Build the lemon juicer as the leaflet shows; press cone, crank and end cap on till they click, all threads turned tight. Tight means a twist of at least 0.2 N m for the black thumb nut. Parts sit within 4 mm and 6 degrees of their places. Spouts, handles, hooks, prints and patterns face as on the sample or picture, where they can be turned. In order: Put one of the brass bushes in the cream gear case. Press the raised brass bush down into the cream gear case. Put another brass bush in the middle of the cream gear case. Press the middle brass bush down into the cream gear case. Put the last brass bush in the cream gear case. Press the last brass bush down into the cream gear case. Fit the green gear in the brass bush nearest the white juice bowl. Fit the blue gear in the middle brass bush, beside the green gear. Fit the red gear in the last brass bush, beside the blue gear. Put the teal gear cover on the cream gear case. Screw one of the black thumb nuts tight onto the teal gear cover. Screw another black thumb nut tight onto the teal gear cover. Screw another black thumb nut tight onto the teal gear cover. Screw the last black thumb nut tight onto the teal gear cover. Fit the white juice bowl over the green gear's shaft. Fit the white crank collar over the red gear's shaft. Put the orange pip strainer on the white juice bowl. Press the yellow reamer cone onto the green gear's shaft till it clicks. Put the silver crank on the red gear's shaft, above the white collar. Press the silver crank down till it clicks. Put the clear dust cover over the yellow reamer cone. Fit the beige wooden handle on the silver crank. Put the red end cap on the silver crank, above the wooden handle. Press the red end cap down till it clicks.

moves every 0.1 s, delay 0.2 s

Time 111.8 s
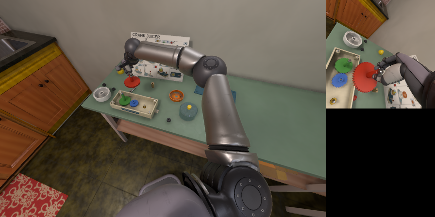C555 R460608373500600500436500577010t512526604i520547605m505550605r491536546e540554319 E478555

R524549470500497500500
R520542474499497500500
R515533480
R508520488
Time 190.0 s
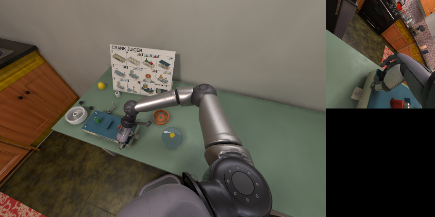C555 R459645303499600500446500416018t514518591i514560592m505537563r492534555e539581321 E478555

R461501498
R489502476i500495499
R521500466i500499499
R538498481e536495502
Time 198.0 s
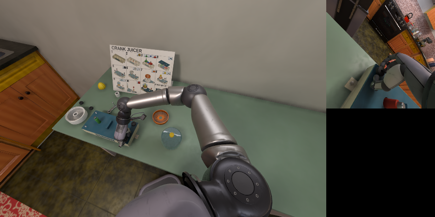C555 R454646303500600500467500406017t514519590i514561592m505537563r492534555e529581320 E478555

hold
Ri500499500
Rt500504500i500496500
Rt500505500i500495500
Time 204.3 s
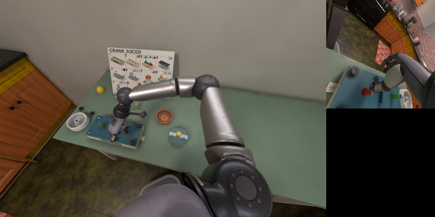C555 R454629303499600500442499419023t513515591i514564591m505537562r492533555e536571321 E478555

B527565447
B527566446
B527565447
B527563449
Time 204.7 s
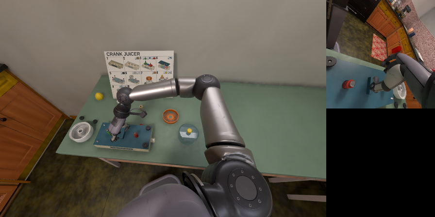C555 R454629303499600499442499419023t513515591i514564591m505537562r492533555e536571321 E478555

B525560451
B523556455
B520550460
B517543465
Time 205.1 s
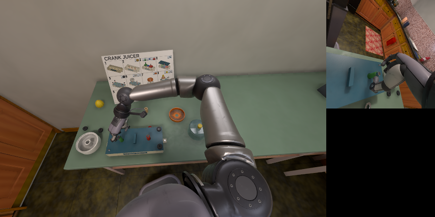C555 R455629303500600499442499419023t513515591i514564591m505537562r492533555e537571321 E478555

B514534471
B510526479
B506517487
B503508494
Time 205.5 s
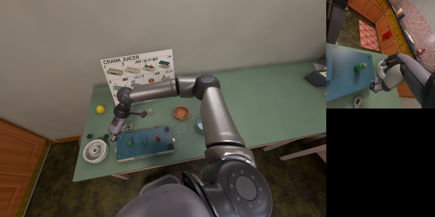C555 R455629303500600499442499419023t513515591i514564591m505537562r492533555e539571322 E478555

hold
hold
hold
hold
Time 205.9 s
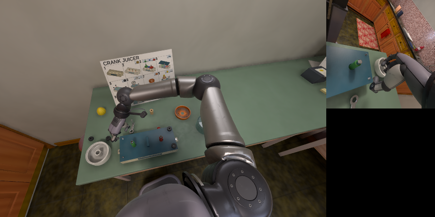C555 R455629303500600499442499419023t513515591i514564591m505537562r492533555e539571322 E478555

hold
R489505501500507500500e494505500
R479510504500513500500e488506500
R470516505500519500500e481508500
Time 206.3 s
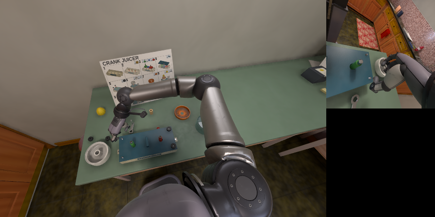C555 R454629303500600499442499419023t513515591i514564591m505537562r492533555e538571322 E478555

R467517506500520500500
R467520505501521500500
R468521505501521500500
R469521505501521500500
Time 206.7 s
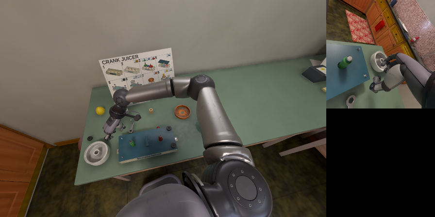C555 R445633305500600499426499433023t513515591i514564591m505537562r492533555e531572321 E478555

R469522506500521500500
R470523506500521500500
R471523505500521500500
R473522504501520500500
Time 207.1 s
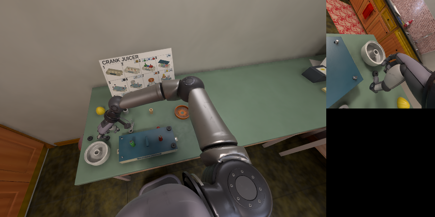C555 R434640307500600499411500454023t513515591i514564591m505537562r492533555e522572320 E478555

R477519504501518500500
R485513503
R493506501
R498501500500502501500
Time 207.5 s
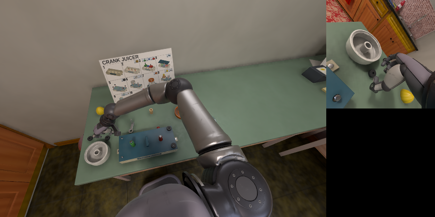C555 R425648309501600500403501475023t513515591i514564591m505537562r492533555e513571317 E478555

hold
R500499499
hold
hold
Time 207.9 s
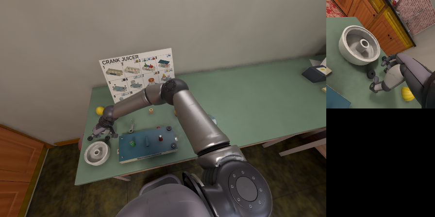C555 R424649309500600500402500478023t513515591i514564591m505537562r492533555e512571317 E478555

hold
hold
hold
R501500499
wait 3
R500507500e499507500
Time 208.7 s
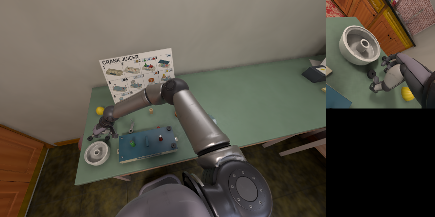C555 R424649309500600500402500478023t513515591i514564591m505537562r492533555e512571317 E478555

R501515500
R501520499501500499500
R501518499
R500514499
R500511499500500500500
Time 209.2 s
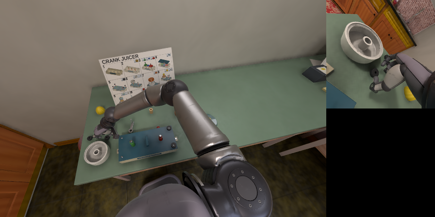C555 R425653309500600500402500478023t513515591i514564591m505537562r492533555e511573317 E478555

R500506499
hold
hold
hold
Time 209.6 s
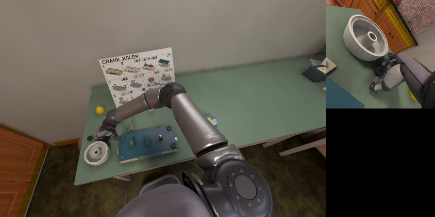C555 R425657309500600500402500478023t513515591i514564591m505537562r492533555e511575316 E478555

Rt500504500i500496500
Ri500495500
Ri500495500
Rt501503500i501495500
Ri501495500
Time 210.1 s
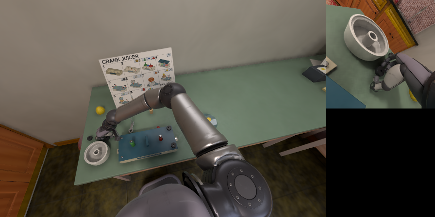C555 R425657309500600500402500478018t514518591i514560591m505537562r492533555e511575316 E478555

Rt501502500i501495500
Rt500499500i499500500
Rt500502499i500498499m500500499
Rt500506498i501495498m500500497r500500498
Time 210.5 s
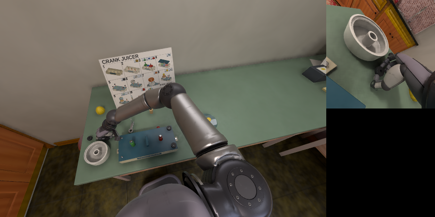C555 R425657309500600500402500478014t514519591i515555592m505537562r492533555e511575316 E478555

Rt500508498i501493497
Rt500506498m500500497r500500497
Rt500508497i501491497m500500497
Rt501508497r500500498
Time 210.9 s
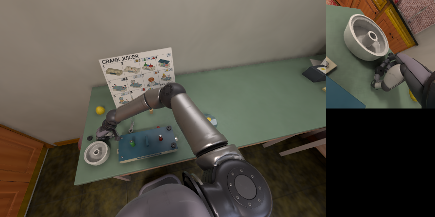C555 R425657309500600500402500478012t514521590i515555591m505537559r492534553e511575316 E478555

Rm500500497r500500498
Rr500500498
hold
R500498500500499500500m500500498r500500498
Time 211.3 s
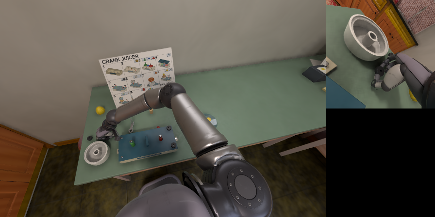C555 R425657309500600500402500478012t514522591i514555592m505537556r492534551e511575316 E478555

R502490499500494500500
R505479498500488500500
R511473497500483500500m500501499r500501499
R516473496500479500500
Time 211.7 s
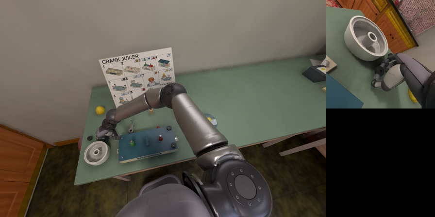C555 R425654309500600500404501473012t514522591i514555592m505537554r492534549e513576317 E478555

R521476495500477500500e523507506
R524478494500477500500e523506506
R526480494500477500500r500501499e520503505
R527483494500477500500
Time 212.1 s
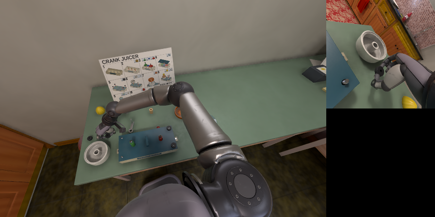C555 R432646308500600500414500449012t514522591i514555592m505538553r492535548e520577319 E478555

R527484493499477500500
R528488493499477500500
R528489493499477500500
R527491494500479500500
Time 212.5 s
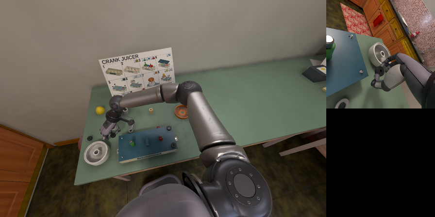C555 R443640306500600500434500425012t514522591i514555592m505538553r492535547e526577321 E478555

R518493495500486499500
R509496497500493499500
hold
R500500499
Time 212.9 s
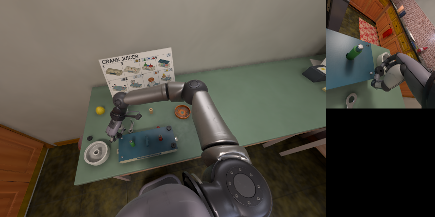C555 R448638304500600500446500416012t514522591i514555592m505538553r492535547e530576321 E478555

hold
hold
R500502499
R499504499
R499505499
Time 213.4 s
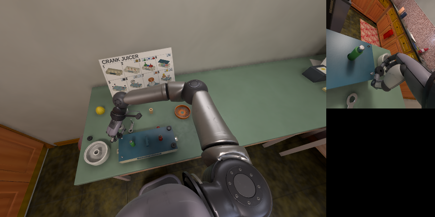C555 R449638304500600500447500415012t514522591i514555592m505538553r492535547e530576321 E478555

R500505499
R500505499
R500506499
R500506499
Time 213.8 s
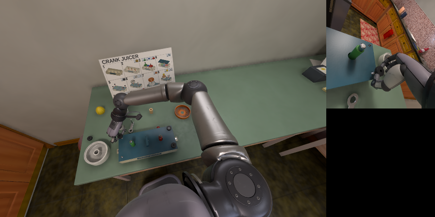C555 R449640304500600500447500415012t514522591i514555592m505538553r492535547e530577321 E478555

R500506499
R499505499
R499505499
R499505499
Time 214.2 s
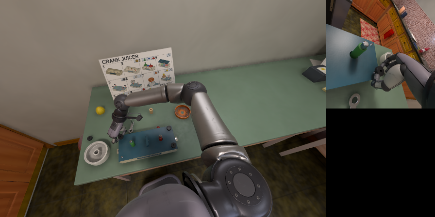C555 R449642304500600500447500416012t514522591i514555592m505538553r492535547e529578321 E478555

R500505500
hold
R500502499
R500500499
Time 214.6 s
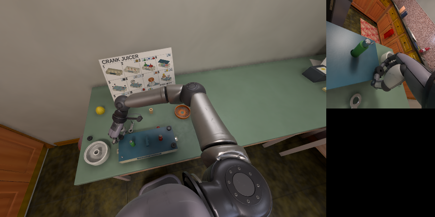C555 R448643305500600500446500416012t515522591i514555592m505538553r492535547e529579321 E478555

hold
hold
hold
hold
hold
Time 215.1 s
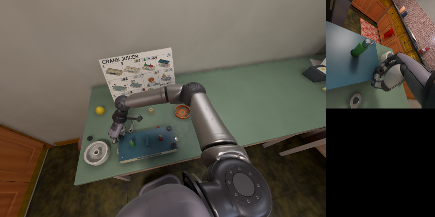C555 R449643304500600500447500416013t514522591i515556592m505538553r492536547e529579321 E478555

Rt499506498i501493497r500501500
R500499500t500502499i501497499r500501500
Rt500499500i500501500r500499500
Rt500497500i500502500r500499500
Rt500496500i500503500
Rt500496500
Rt500499500
Ri499502500m500499502r500500502
R497499498m500499505r500499504
